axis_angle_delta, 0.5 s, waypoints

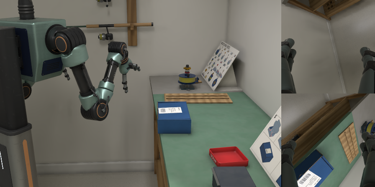R 487 -226 198, 59 11 -80, 80 9 60, 126, tips 0 -75 145, 12 74 147, -12 74 147. L 490 225 198, 59 -11 -80, -80 -25 -55, 126, tips 0 75 145, 12 -74 146, -12 -74 146. Base. Camera -829 -1230 664, 77 55 -31, 58 -82 -2

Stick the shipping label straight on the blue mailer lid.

right position: -4.6 -12.4 -4.7; rotation: 0.09 0.51 -0.86 34.1; thumb: 0.0 0.0 0.0; index: 0.0 0.0 0.1
left position: 0.0 -0.1 0.0; thumb: 0.0 0.0 0.0; index: 0.0 0.0 0.0; middle: 0.0 0.0 0.0
base: 0.0 0.0 0.0
